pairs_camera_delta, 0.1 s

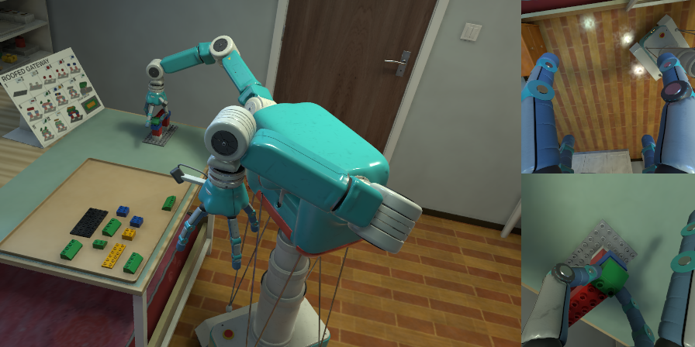R -438 -232 1742, -14 83 54, -97 -21 8, 25, tips 0 -18 122, 95 0 110, 0 20 122, -95 0 109. L -75 114 758, -14 83 55, -47 -54 70, 126, tips 0 73 123, 73 0 123, 0 -73 123, -73 0 123. Base. Camera 1702, 14 -82 -55

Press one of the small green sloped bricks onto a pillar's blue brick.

R: position x=-1 y=+4 z=+2 grip=-15 thumb thumb_x=+0 thumb_y=+22 thumb_z=-13 index index_x=+1 index_y=+0 index_z=+0 middle middle_x=+0 middle_y=-31 middle_z=-20 ring ring_x=-3 ring_y=+0 ring_z=-2 | base forward=+0 left=+0 turn_left=+0.0
